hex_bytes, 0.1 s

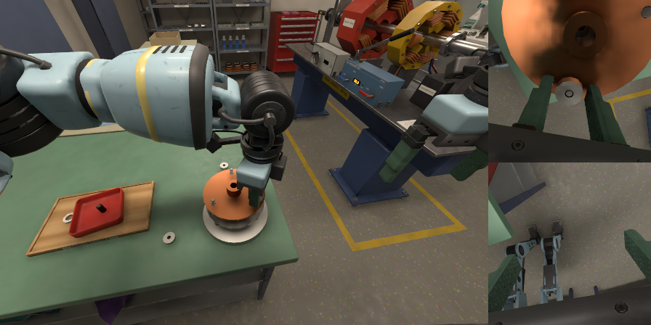R 292 219 197, 0 100 -1, 100 0 3, 110. L 29 328 235, 0 100 0, 36 0 93, 35. Base. Camera 450, 0 70 71, 100 0 0

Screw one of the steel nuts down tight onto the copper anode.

800800800800800800000800800800800800800AEC800800800
